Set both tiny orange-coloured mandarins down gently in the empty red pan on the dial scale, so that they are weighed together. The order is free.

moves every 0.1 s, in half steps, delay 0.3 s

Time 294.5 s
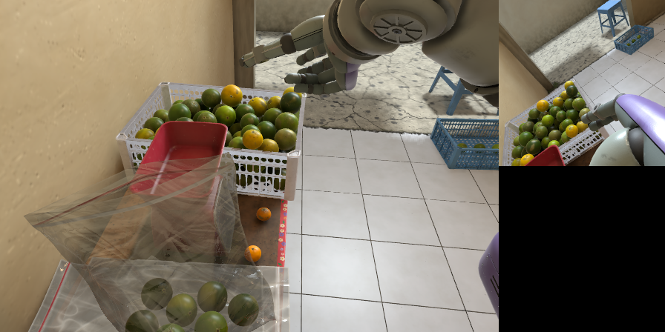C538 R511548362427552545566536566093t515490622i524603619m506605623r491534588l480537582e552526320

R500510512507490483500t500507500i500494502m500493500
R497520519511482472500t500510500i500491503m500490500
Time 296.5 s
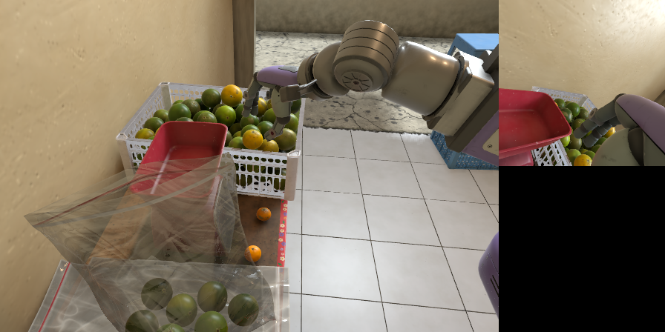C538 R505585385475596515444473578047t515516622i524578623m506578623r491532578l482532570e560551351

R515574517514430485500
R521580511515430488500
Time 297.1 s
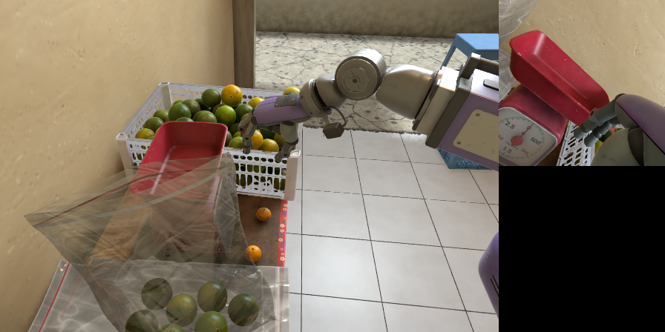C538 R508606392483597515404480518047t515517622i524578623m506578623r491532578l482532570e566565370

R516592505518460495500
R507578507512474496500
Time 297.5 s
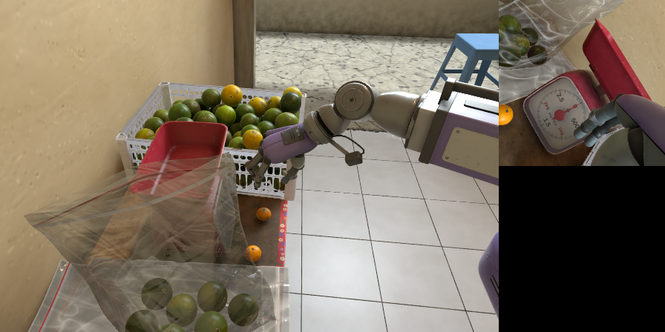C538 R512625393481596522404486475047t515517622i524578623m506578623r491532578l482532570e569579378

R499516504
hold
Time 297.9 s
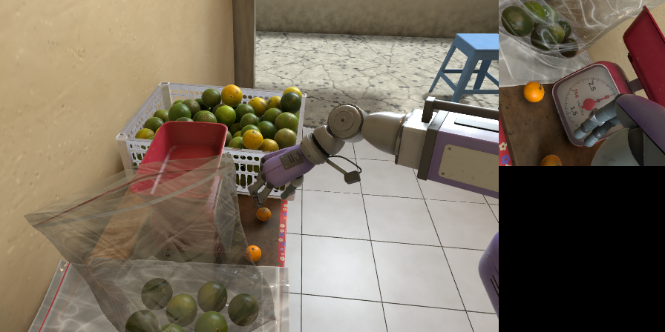C538 R513638395479595525408490462047t515517622i524578623m506578623r491532578l482532570e568589382

hold
hold
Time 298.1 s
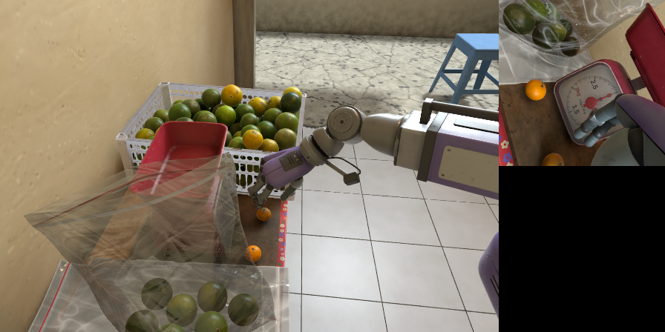C538 R513638395480595525408490462047t515517622i524578623m506578623r491532578l482532570e568590382

R503496499
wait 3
R496518502
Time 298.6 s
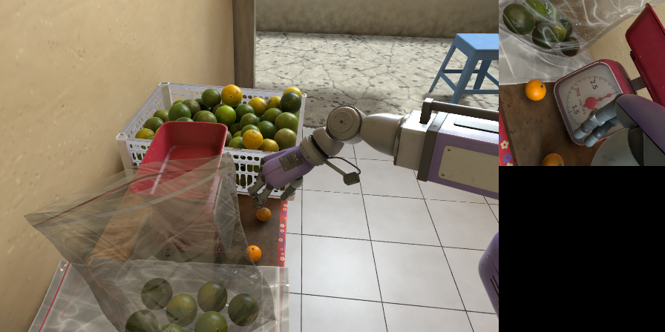C538 R513638395480595524408490462047t515517622i524578623m506578623r491532578l482532570e568589382

R491540506
R487552508
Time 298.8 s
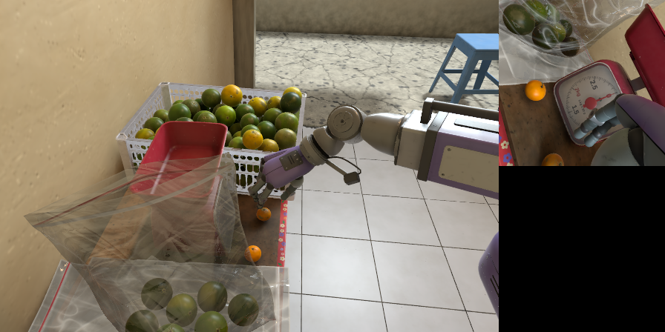C538 R513638395480595524408490462047t515517622i524578623m506578623r491532578l482532570e568589382

R489550510
R490544508
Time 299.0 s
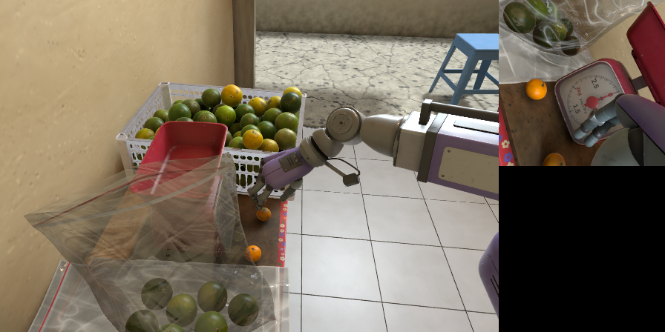C538 R512640395480595525408490462047t515517622i524578623m506578623r491532578l482532570e568590382

R493534507t500501500i500498500m500499500
R497522505t500505500i500495500m500495500
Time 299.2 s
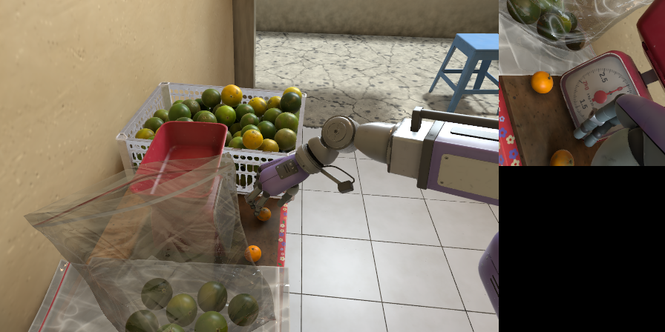C538 R511646396480595524408490462047t515517622i524578623m506578623r491532578l482532570e566594383

R498512503t500508500i500491500m500492500
Rt500511500i500489500m500490500
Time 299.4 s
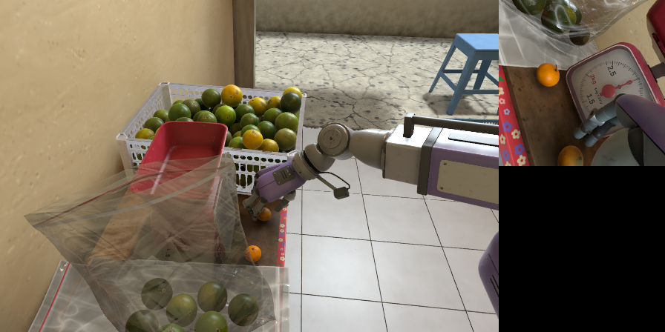C538 R510650397480595524408490462047t515517622i524578623m506578623r491532578l482532570e565598384

Rt500511500m500489500
Rt500509500i500494500m500496500
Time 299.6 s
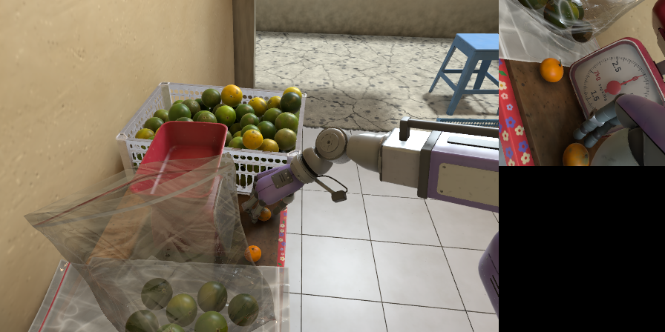C538 R509652397480595524408490462039t515520622i524574623m506574623r491532578l482532570e564601385

R502500501t501500500i500498500m501500500
Rt501505498i499496499m500499499r500499498l501500499
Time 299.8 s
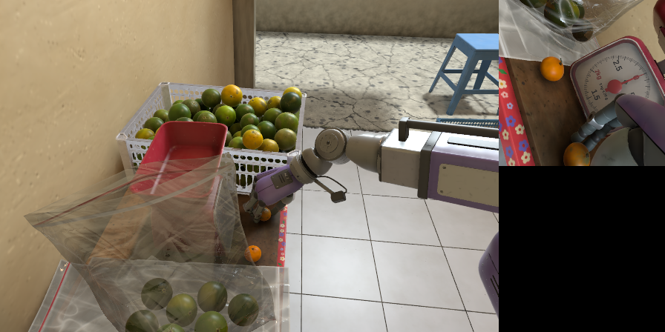C538 R509652397480595525408490462030t515524622i524568623m506570623r491532578l482532570e564601385

R503492499i499495499m500497499r500499496l501499496
R504474498t501507498i499493499m500494499
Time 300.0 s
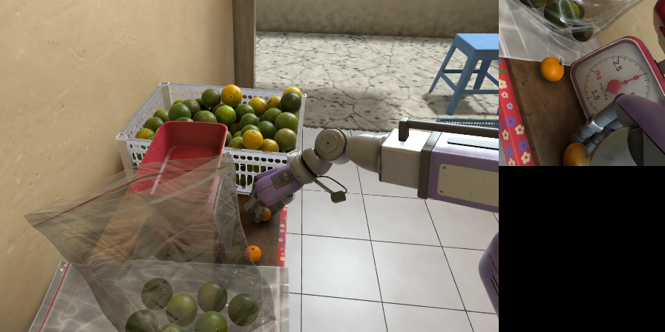C538 R509652397480595525408490462027t514526623i524567623m506568623r491532578l482532570e564601385

R504452493500498500500i499494499m500496499r500499496l501499496
R504432493499494502500t501506498i499495499r500499496l501500497
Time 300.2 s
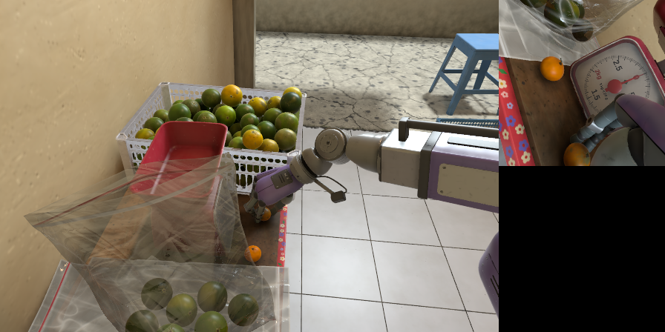C538 R509652397480595525408490462027t515526622i524567623m506568623r491531577l482532569e564601385

R503412492499492502500t501506499r500499496
R499392490499488502500r500499496
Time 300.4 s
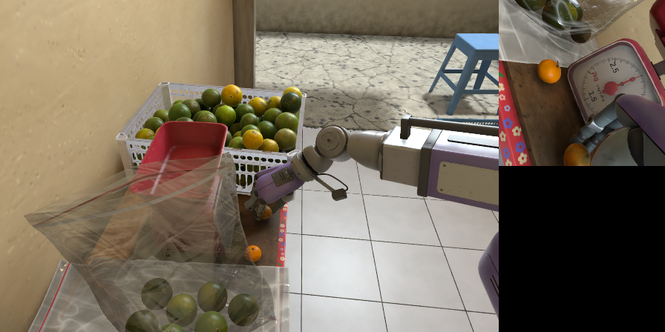C538 R509650397480595525408490462026t515526622i524566623m506567623r491531575l482531567e564600385

R495378490499484502500t501507499l501500499
R489370491498478503500t501508498r500500497
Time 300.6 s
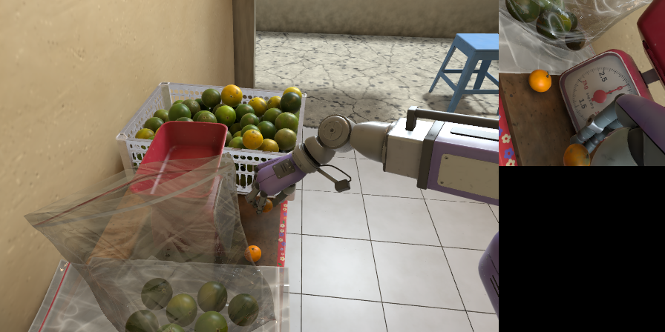C538 R510643396479595524409490460026t515525622i524565623m506567623r492530573l482531565e565595384

R481370492498474503500r500500497l501500499
R472370491499470502500r500500497l501500499
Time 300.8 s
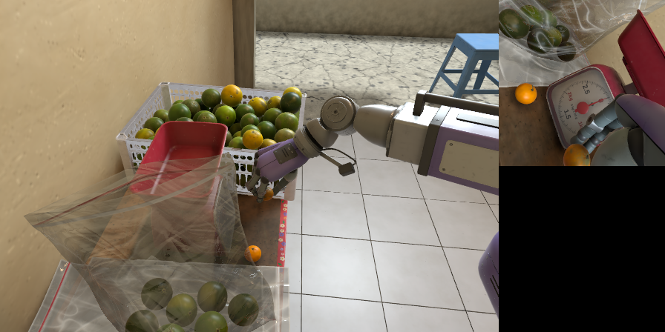C538 R509632395477595523411489456026t515525622i524565623m506567623r492530571l482531564e565587384

R458378491502468501500r500500497
R443390492503466502500
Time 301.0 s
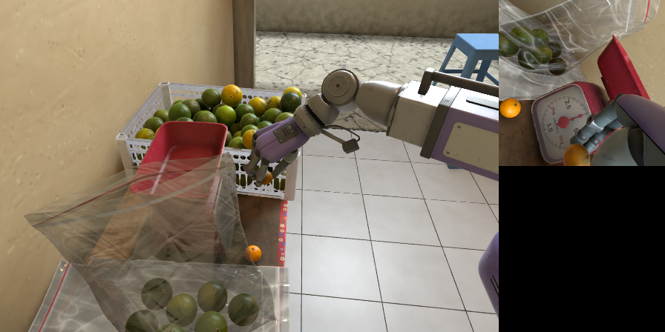C538 R508619394475595520415488449026t515525622i524565623m506567623r492530571l483531563e564577386

R428414493504466501500
R417440496504468501500
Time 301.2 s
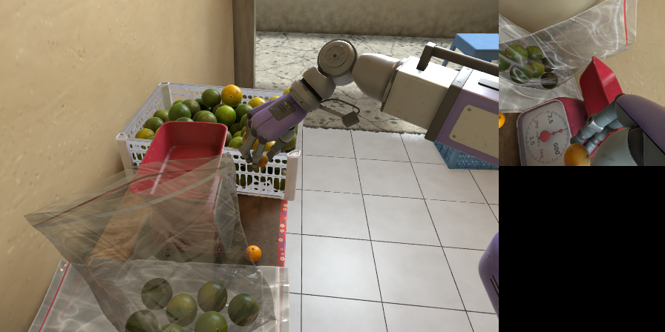C538 R505607393473595518420488441026t515526622i524566623m506567623r492530569l483531562e561567388

R410476499504472501500
R406506498504472501500
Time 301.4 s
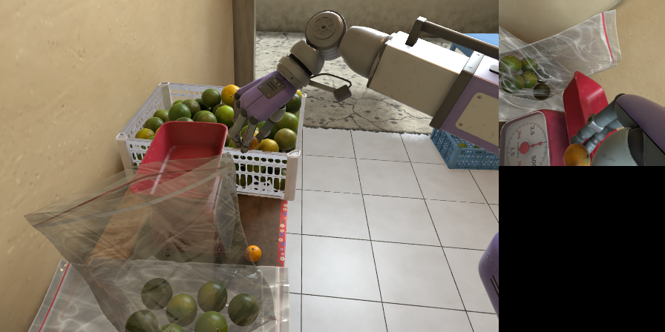C538 R499597392470594516427489432026t515526622i524566623m506567623r492530569l483531561e554558391

R413534498506476499500
R427550498504480501500
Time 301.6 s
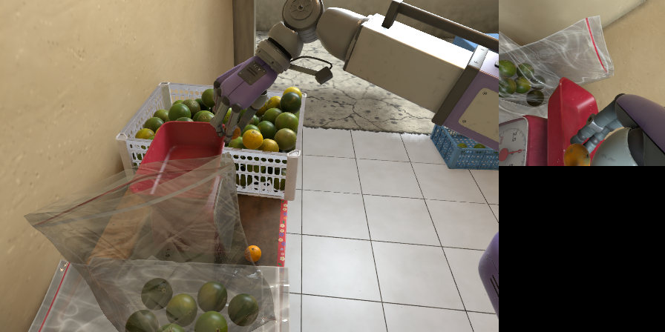C538 R490592392469594514435490425026t515526622i524566623m506567623r492530569l483531561e545552394

R449556498504486501500
R469552499503492502500
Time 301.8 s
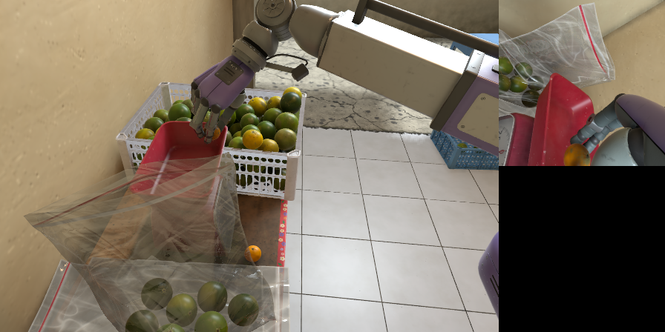C538 R481593392468594513442492419026t515526622i524566623m506567623r492530569l483531561e534551396

R486544500502496501500
R497536501t501506499
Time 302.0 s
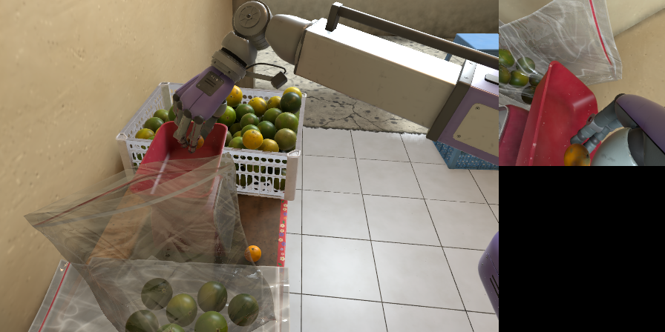C538 R474599391468594513448493415026t515526622i524566623m506567623r492530569l483531561e525555398

R500526500i500496500r500500499
R503516499l501500502
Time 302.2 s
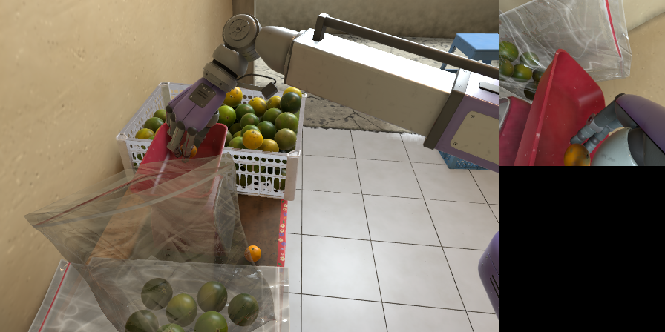C538 R471605391467594513450494414026t515526622i524566623m506567623r492530569l483531561e520561398

R503510499t500503500i500498500m500499500r499500500l500500501
Rt500501500i499500500m500501500r499500500l500500499
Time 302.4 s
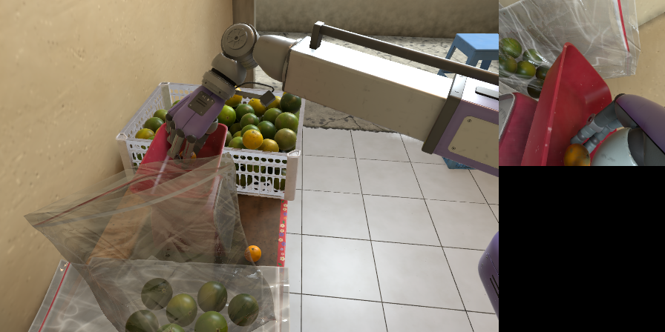C538 R471608391467594513450494414026t515526622i524566623m506567623r492530569l483531561e520562398

R502502501t500500499i500501500r500500499l500500499
Rt500500499i500503500m500501500r500500499
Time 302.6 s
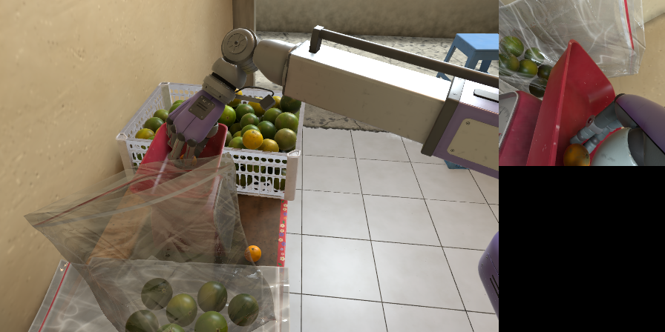C538 R471609391467594513450494414026t515525622i524566623m506567623r492530569l483531562e520564398

Rt500499500i500504500m500501500
R501498498t500498500i500502500m500501500
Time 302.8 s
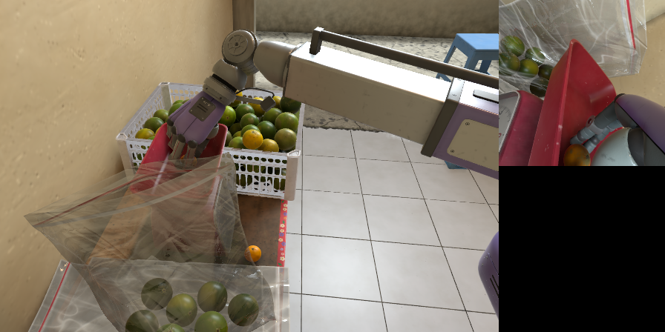C538 R471610391467594513450494414027t514525623i524566623m506568623r492530569l482531561e520565398

Rt500494500i500504499m500505499r500500501l500500501
Rt501490500i500508499m500508500r500501503l500500504
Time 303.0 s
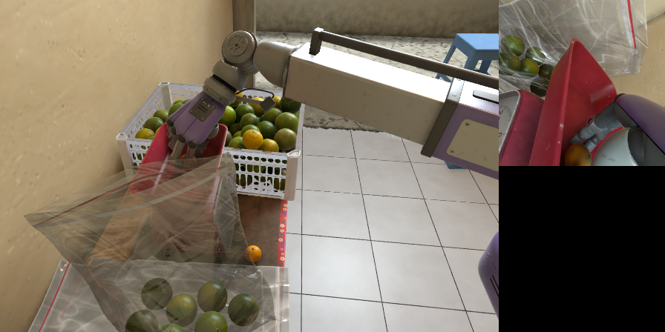C538 R471610391467594513450494414029t514525622i524567624m506568623r492530569l482531561e520565398

Rt501488500i500509499m500509500r500502504l500500505
R503488499t501490500i500507500r499502505l500500505
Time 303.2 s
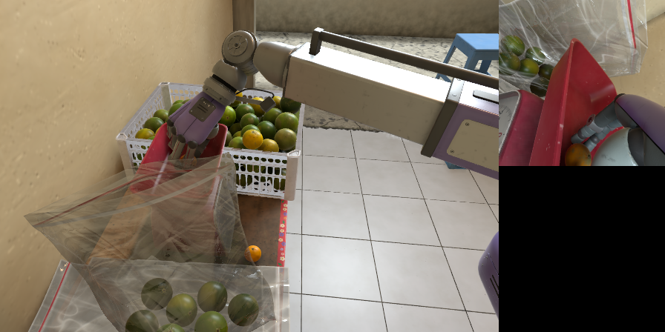C538 R471610391467594513450494414031t514524622i524569624m506569623r492530569l482531561e520565398

R506472499t501493500l501500504
R513452494t501499500l501501504
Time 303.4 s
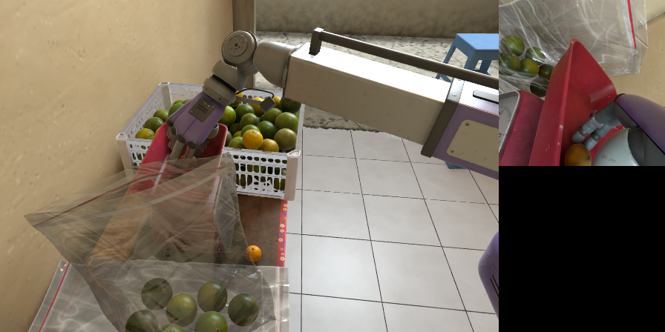C538 R471610391467594513450494414044t514517622i524576623m506576623r492530572l482531564e520565398

R524436489500498500500t500504500r500500502
R542428480501494498500t500505500l500501502
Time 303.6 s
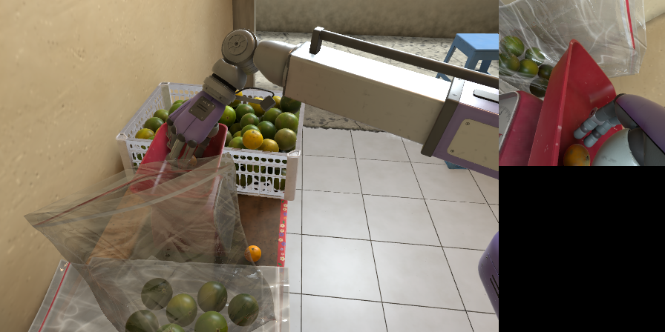C538 R471609391467594513450494414051t515512622i524578623m506578623r491531574l482530566e520565398

R560430470504490498500t499504500r500500501l500501502
R578450461504488498500r500500501
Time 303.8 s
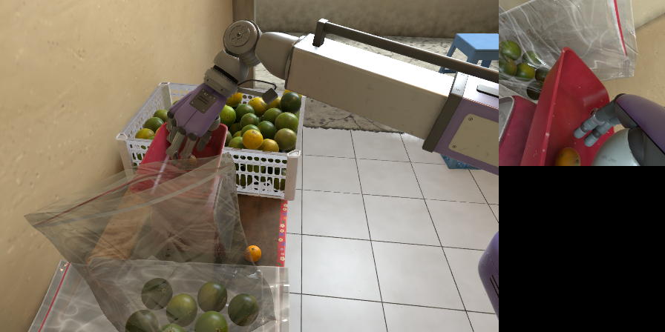C538 R472604391467594513450494414053t516511622i524579623m506579623r491532575l482531568e521561398

R593476453502486497500l500501502
R598514449501486496500t500501500
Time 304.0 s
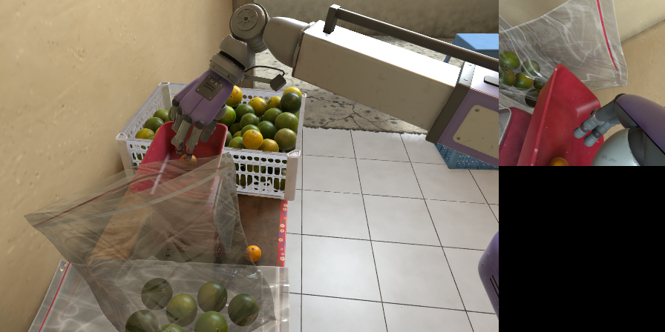C538 R477597388467594512452495412049t515515622i524579623m506579623r491532577l482531568e524555396

R594548447501486496500
R583580449501486496500
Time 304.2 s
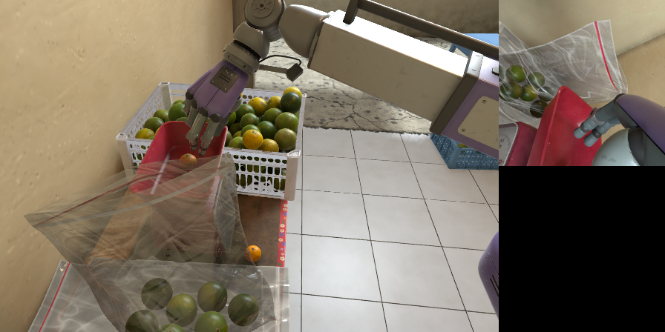C538 R484592384467594513456497410048t515516622i524579623m506579623r491532578l482532569e530550393

R569602452501488496500
R553618459502490497500
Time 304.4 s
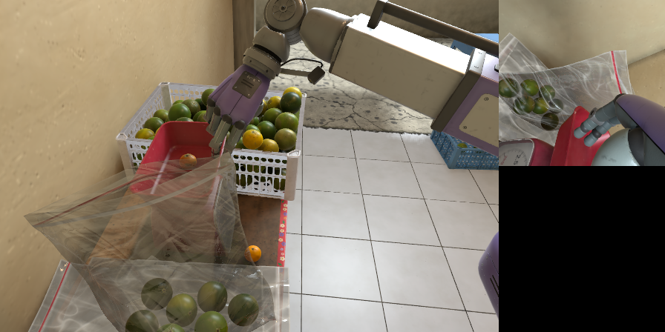C538 R494594379468594511460497408048t515516622i524579623m506579623r491532578l482532570e538550389

R537622465502492497500
R522614474501492498500
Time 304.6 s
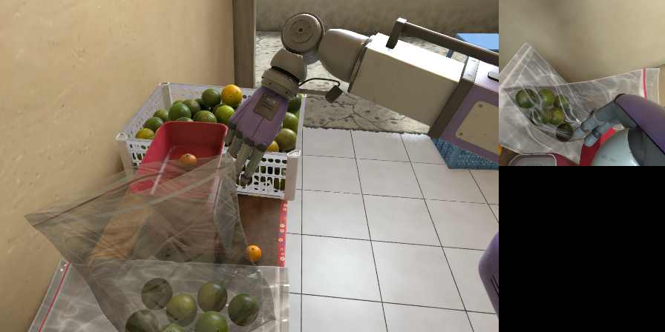C538 R502603374468594510464498407048t515516622i524579623m506579623r491532578l482532570e545557385

R508602484501494498500
R500584493
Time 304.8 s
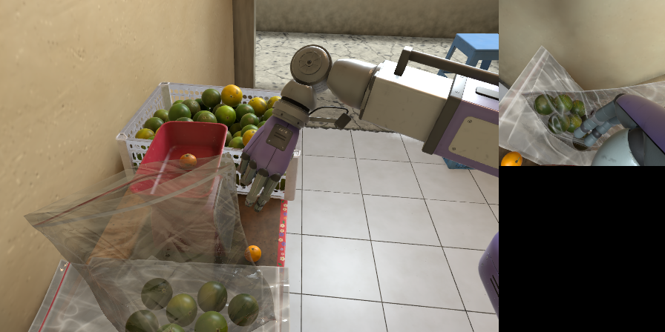C538 R506615370469594510467499406048t515516622i524579623m506579623r491532578l482532570e549566381

R494564498
R494542501
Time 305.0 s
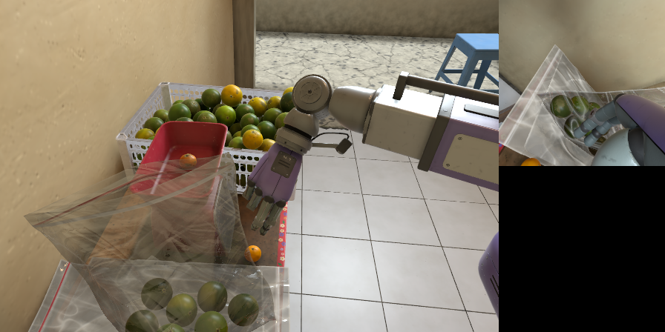C538 R508626368469595510469500405048t515516622i524579623m506579623r491532578l482532570e551576379

hold
hold
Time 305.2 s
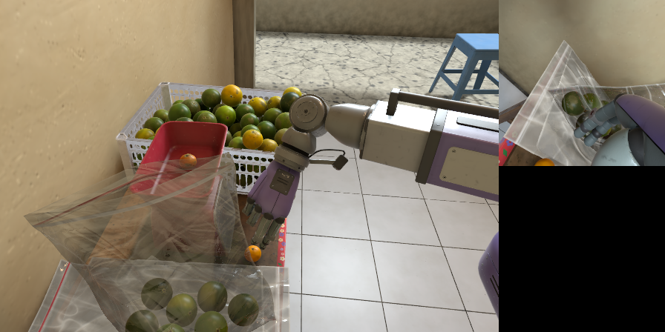C538 R508635367469595510470500405048t515516622i524579623m506579623r491532578l482532570e550583378

hold
hold
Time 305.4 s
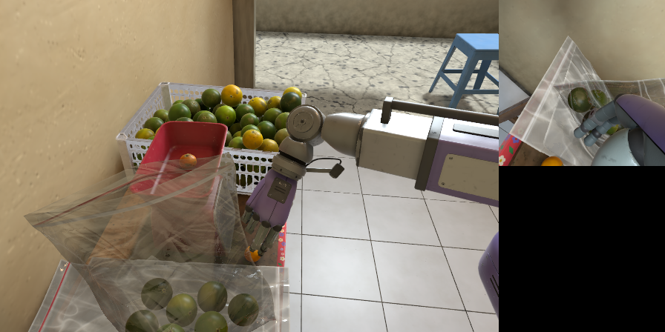C538 R507638368469595510470500405048t515516622i524579623m506579623r491532578l482532570e549587378

R496518502
R491538503
R485552505
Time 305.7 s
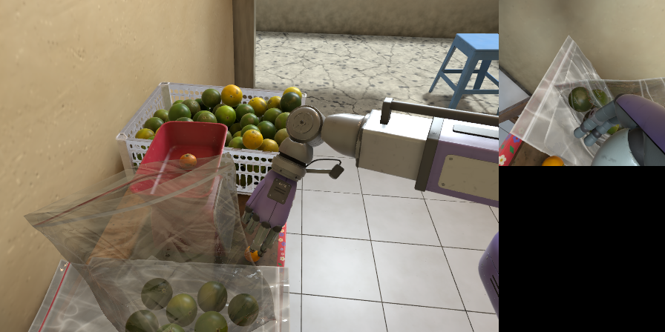C538 R507638368469595510470500405048t515516622i524579623m506579623r491532578l482532570e549587378

R485550505
R488542504
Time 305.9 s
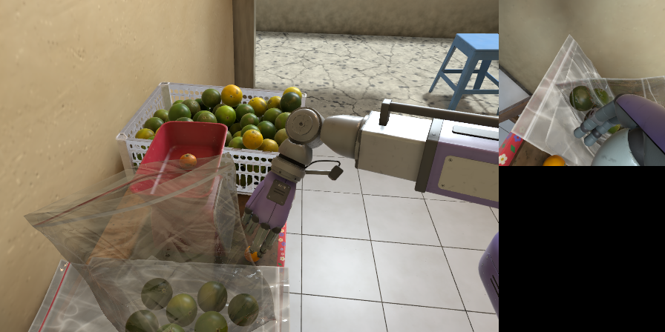C538 R506640368469595510470500405048t515516622i524579623m506579623r491532578l482532570e549588378

R491532503i500498500m500499500
R496520502t500504500i500495500m500495500
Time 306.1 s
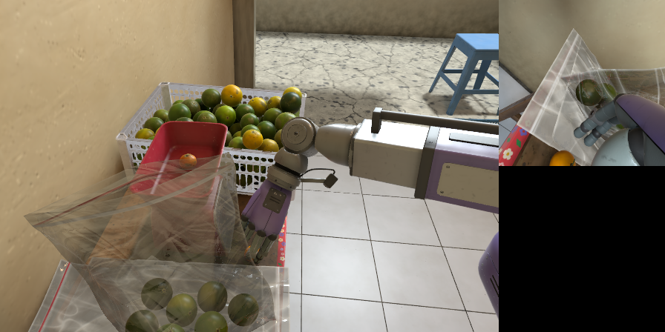C538 R505646368470595510470500405048t515516622i524579623m506579623r491532578l482532570e547592379

R497512501t500508500i500491500m500492500
Rt500510500i500489500m500489500
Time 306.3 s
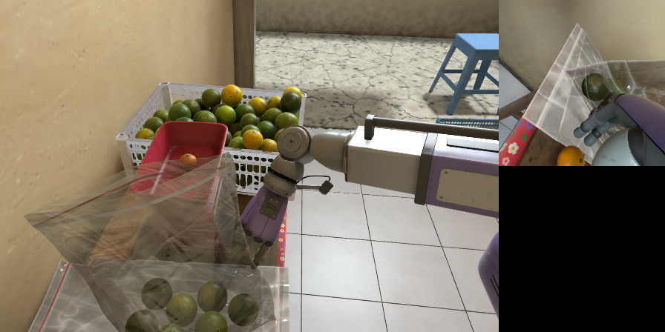C538 R503650369470595510470500405048t515516622i524579623m506579623r491532578l482532570e546596380

R500500500t500510500i500489500m500489500
Rt500509500i500494500m500495500
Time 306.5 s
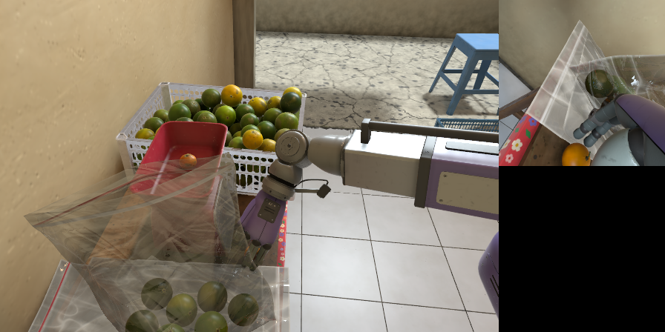C538 R503652369470595510470500405043t515518622i524576623m506576623r491532578l482532570e545599380

Rt500500499i499498500m500499500
Rt501505498i499497499m500498498r500499498l501500499
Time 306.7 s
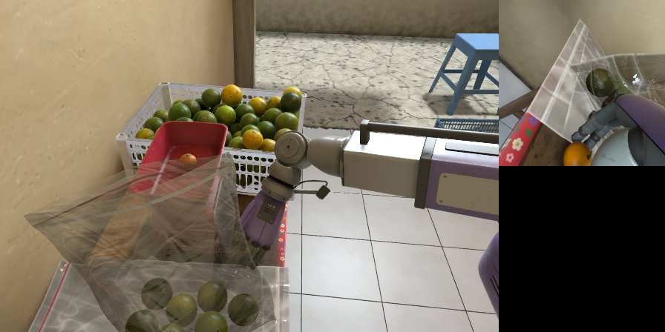C538 R503653369469595510470500405031t515524622i524569623m506570623r491532578l482532570e545599380

R502490501m500497498r500499496l502499496
R504474501t501508498i500495499m500495498
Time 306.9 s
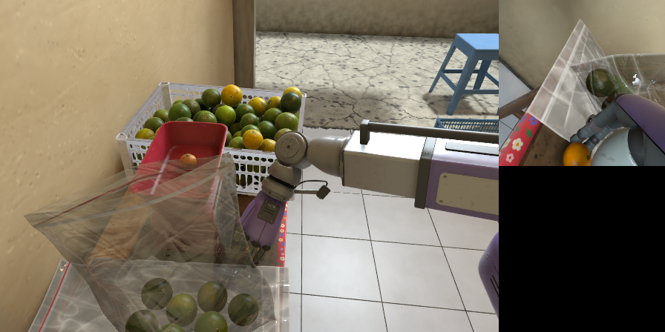C538 R503652369469595510470500405028t515525623i524567623m506568624r491532578l482532570e545599380

R507452500m500495499r500499496l502499496
R508434498r500499496l501500497
